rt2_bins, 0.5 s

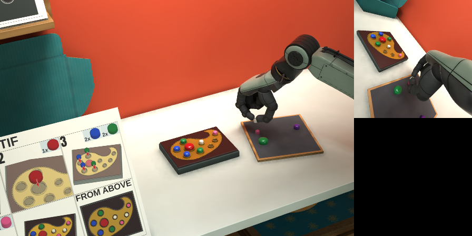R 477 417 59, 0 0 -100, 77 64 0, 0, tips 22 43 129, 25 67 131, 8 53 78, -13 50 69. Camera -843 790 899, 85 -10 -51, -16 -99 -7

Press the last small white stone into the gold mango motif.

0 117 210 122 128 128 128 255 128 128 128 128 128 128 128 129 127 127 129 126
